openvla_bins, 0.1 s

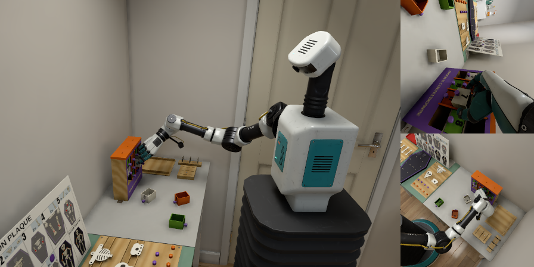R -289 124 1411, -76 57 32, -10 38 -92, 34, tips 16 13 124, 15 81 125, 6 44 72, -10 41 62, -22 40 56. Base. Camera 831, 5 -92 -39

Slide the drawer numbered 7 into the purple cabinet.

134 133 125 129 125 124 91 128 128 128 128 128 128 128 128 128 128 128 128 128 129 130 128 128 128
